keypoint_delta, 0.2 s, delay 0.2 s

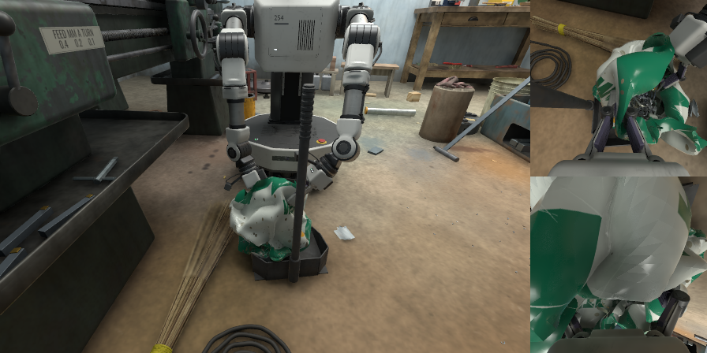R 5 557 720, 43 81 -40, 8 41 91, 96. L 84 468 644, -67 74 -8, -11 0 99, 1. Camera 733, 0 52 86, 100 0 0

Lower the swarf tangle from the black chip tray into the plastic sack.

R499484503502509519498491481 L500500500501500495500500504
